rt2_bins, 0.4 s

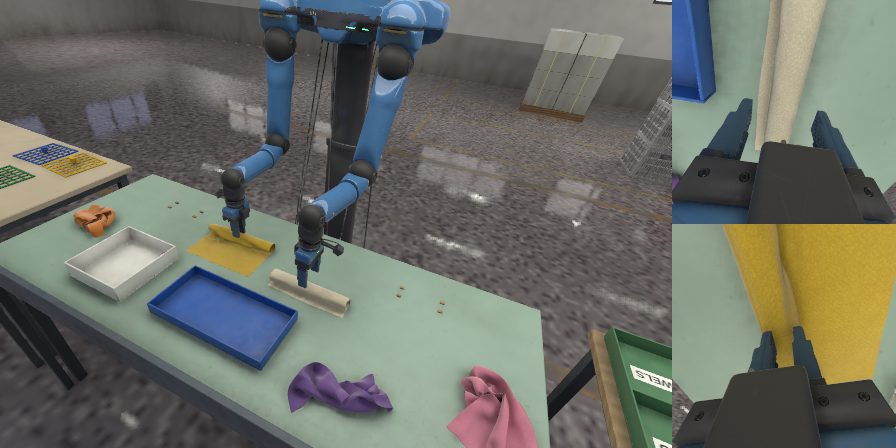R 435 -181 53, 0 1 -100, 100 0 0, 22. L 535 177 84, 0 0 -100, -100 1 0, 70. Base. Camera 1198 520 824, -75 -31 -58, -42 90 8

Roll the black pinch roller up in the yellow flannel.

0 144 129 129 128 128 128 195 128 128 128 128 128 128 66 128 128 128
